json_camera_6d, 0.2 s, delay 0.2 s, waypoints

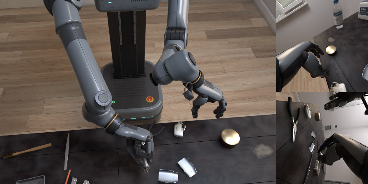R 21 210 762, 22 96 15, 97 -21 -8, 1, tips 17 34 123, 24 58 125, 6 45 63, -14 43 56. L 229 72 831, 0 76 66, -100 6 -8, 58, tips 17 -10 124, 27 -84 125, 6 -84 125, -13 -40 67. Camera 806, 0 -61 -79
{"right": {"position": [0.021, 0.210, 0.762], "rotation": [0.050, -0.162, 0.985, 0.973, -0.213, -0.085], "gripper": 0.001, "thumb": [0.017, 0.034, 0.123], "index": [0.024, 0.058, 0.125], "middle": [0.006, 0.045, 0.063], "ring": [-0.014, 0.043, 0.056]}, "left": {"position": [0.229, 0.072, 0.831], "rotation": [0.099, 0.653, -0.751, -0.995, 0.063, -0.077], "gripper": 0.058, "thumb": [0.017, -0.010, 0.124], "index": [0.027, -0.084, 0.125], "middle": [0.006, -0.084, 0.125], "ring": [-0.013, -0.040, 0.067]}}

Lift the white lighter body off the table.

{"right": {"position": [0.012, 0.190, 0.739], "rotation": [0.202, -0.321, 0.925, 0.923, -0.253, -0.289], "gripper": 0.000, "thumb": [0.019, 0.041, 0.121], "index": [0.023, 0.051, 0.122], "middle": [0.006, 0.045, 0.063], "ring": [-0.013, 0.043, 0.056]}, "left": {"position": [0.229, 0.072, 0.831], "rotation": [0.098, 0.652, -0.751, -0.995, 0.063, -0.076], "gripper": 0.058, "thumb": [0.017, -0.009, 0.124], "index": [0.027, -0.084, 0.125], "middle": [0.006, -0.084, 0.125], "ring": [-0.013, -0.040, 0.067]}}
